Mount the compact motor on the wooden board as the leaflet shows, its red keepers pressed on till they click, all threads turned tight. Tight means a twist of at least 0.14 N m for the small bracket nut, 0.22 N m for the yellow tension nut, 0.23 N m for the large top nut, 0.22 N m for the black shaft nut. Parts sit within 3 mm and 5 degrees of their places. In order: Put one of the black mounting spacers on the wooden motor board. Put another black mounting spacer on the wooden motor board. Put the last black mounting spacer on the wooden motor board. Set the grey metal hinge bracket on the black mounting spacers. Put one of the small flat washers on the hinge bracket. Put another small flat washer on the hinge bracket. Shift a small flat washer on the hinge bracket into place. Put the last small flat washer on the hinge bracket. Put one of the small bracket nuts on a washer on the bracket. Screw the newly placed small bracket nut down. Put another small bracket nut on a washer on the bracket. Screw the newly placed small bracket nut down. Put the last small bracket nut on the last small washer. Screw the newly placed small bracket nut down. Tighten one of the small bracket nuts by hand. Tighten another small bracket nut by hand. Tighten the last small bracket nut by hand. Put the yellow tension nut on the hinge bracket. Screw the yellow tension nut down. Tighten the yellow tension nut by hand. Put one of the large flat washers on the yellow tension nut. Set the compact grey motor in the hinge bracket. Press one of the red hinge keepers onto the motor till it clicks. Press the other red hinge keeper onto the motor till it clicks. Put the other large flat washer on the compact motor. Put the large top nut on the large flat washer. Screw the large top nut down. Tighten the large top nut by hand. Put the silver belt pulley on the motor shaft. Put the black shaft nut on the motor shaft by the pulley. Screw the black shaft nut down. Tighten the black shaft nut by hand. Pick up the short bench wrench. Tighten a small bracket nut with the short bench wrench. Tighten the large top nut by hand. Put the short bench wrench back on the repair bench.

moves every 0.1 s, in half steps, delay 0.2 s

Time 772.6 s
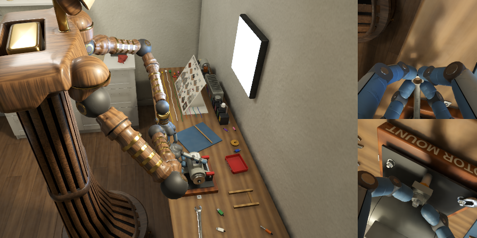C541 R518820513553584486526500597025t500478663i644500660m500522663r354499657e504739424 L493831567510598485520513597013t500515677i514500677m501482677r481500677e451711661

Lt504482489r529499481
Lt504482489
Lt504482489
Lt504482488
L499498498t504482488
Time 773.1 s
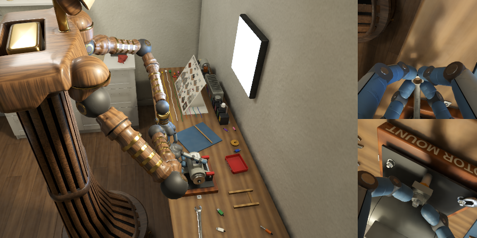C541 R518820513553584486526500597025t500478663i644500660m500522663r354499657e504739424 L493831567510598485520513597013t500515677i514500677m501482677r481500677e451711661

L501498497t504482488
L501498497t504482489
L501498497t504482489
Lt504482489
Lt504482488
Lt504482488
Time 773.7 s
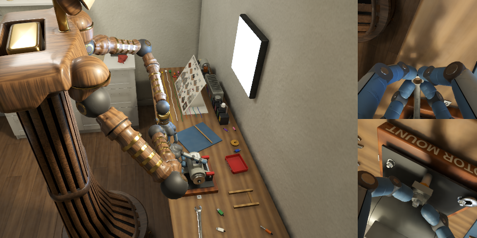C541 R518820513553584486526500597025t500478663i644500660m500522663r354499657e504739424 L494831566510598485520513597013t500515677i514500677m501482677r481500677e451711661

Lt504482489
Lt504482489
L499498498t504482489
L501498497t504482489
Lt504482489
L501498497t504482488
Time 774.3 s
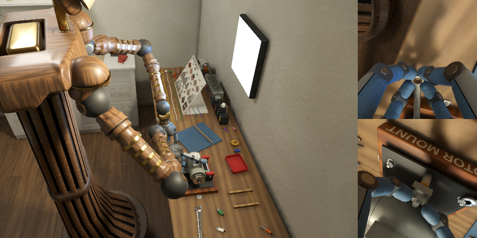C541 R518820513553584486526500597025t500478663i644500660m500522663r354499657e504739424 L494831566510598485520513597013t500515677i514500677m501482677r481500677e452711661

Lt504482488
Lt504482488
Lt504482489
Lt504482489
Lt504482488
L501500502500502500500t504482488
L505500504500506500500t504482488
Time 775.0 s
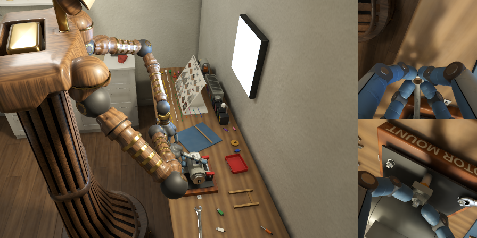C541 R518820513553584486526500597025t500478663i644500660m500522663r354499657e504739424 L494831566510598485520513597013t500515677i514500677m501482677r481500677e452711660

L509498506499510498500t504482488
L512498509499510498500t504482488
L515498510500512500500t504482489
L515498510500514500500t504482489
L517498508500514500500t504482489
